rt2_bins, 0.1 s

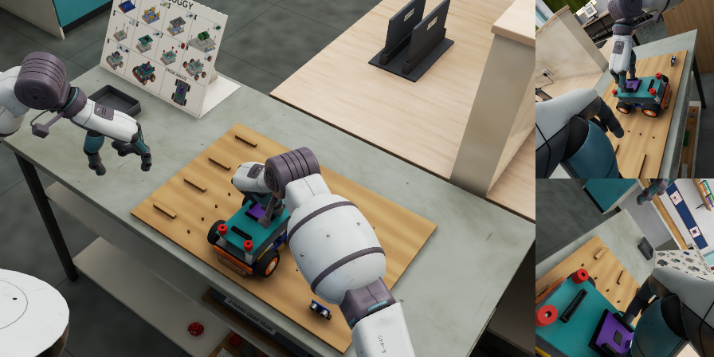R 806 9 895, 34 0 -94, 2 100 1, 31, tips 21 20 153, 23 88 155, 9 55 79. L 637 258 992, 0 1 -100, -71 71 1, 48, tips 22 -11 153, 21 -104 155, 8 -55 93. Base. Camera 111 -545 1905, 54 42 -72, 61 -79 0

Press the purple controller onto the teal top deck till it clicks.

0 128 128 126 128 128 128 220 128 128 128 128 128 128 128 128 128 128 128 128 128 128 128 153 128 128 128 128 128 128 128 128 128 128 128 128
